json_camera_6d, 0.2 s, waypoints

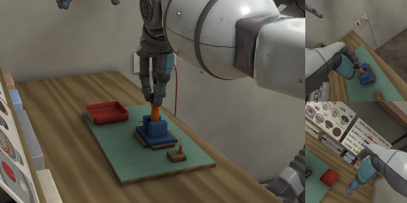R -161 -262 1015, -2 93 37, -84 19 -51, 119, tips 21 -14 152, 30 130 154, 6 130 155. L 7 -15 916, -1 93 36, 33 35 -88, 14, tips 21 -41 153, 34 -74 155, 9 -75 155. Camera 451, 2 -93 -37
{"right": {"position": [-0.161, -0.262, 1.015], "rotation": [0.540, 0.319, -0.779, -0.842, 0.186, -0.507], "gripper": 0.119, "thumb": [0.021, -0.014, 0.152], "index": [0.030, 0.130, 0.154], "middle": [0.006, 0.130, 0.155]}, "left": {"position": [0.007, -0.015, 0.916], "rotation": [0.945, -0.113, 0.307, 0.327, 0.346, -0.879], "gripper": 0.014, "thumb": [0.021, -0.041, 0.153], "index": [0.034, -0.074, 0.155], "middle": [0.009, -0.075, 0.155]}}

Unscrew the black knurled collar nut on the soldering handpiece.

{"right": {"position": [-0.161, -0.261, 1.015], "rotation": [0.540, 0.320, -0.779, -0.842, 0.187, -0.507], "gripper": 0.119, "thumb": [0.021, -0.014, 0.152], "index": [0.030, 0.130, 0.154], "middle": [0.006, 0.130, 0.155]}, "left": {"position": [0.008, -0.016, 0.916], "rotation": [0.792, -0.219, 0.569, 0.610, 0.305, -0.731], "gripper": 0.000, "thumb": [0.023, -0.054, 0.149], "index": [0.033, -0.067, 0.152], "middle": [0.009, -0.070, 0.152]}}
